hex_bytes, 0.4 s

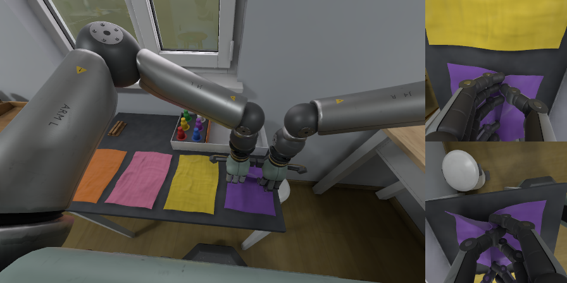R 201 523 260, 0 100 0, -14 0 -99, 0, tips 0 8 138, 23 -2 142, 0 19 146, -23 -9 142. L 85 524 277, 0 100 -1, 15 1 99, 0, tips 0 16 143, 23 5 141, 0 0 145, -23 10 141. Base. Head 5 48. Camera 570, 0 75 67, 100 0 0

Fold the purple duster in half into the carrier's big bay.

8068017B8800800800FFF80080C7F98007F17FE8008008008008008007FE8067B8800800800FFF800800800800800800800800800800800800800800800800800
